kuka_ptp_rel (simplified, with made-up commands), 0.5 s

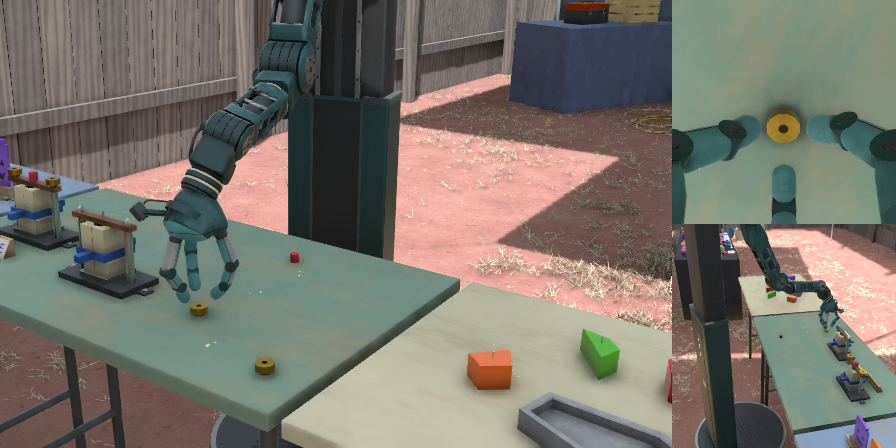R joints -1 19 63 -20 -46 -149, 543 -16 45, 0 0 -100, -94 35 0, 38, tips 0 -27 152, 24 14 153, -24 14 153. Torso joints 825. Base. Camera 1579 560 555, -90 -30 -32, -33 95 2

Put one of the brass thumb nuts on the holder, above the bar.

PTP_REL {A1 0.00, A2 1.21, A3 -5.77, A4 -1.67, A5 4.29, A6 2.31}
GRIP(38.1)
